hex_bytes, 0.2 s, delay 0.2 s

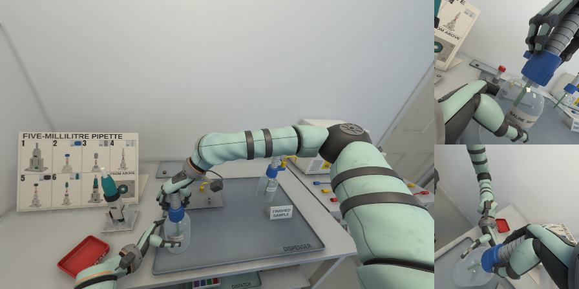R -89 355 281, 0 100 0, -98 0 -21, 35, tips 13 15 104, 17 63 105, 3 63 105. L -94 472 279, 92 26 30, 31 -1 -95, 75, tips 13 3 105, 17 -86 105, 4 -83 106. Base. Head -25 18. Camera 540, 4 47 88, 100 -8 0

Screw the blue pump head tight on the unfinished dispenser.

80680D801802804B4ABEA80080080080080080080080080080080080080080080041E800800800800800800800800800800800800800800
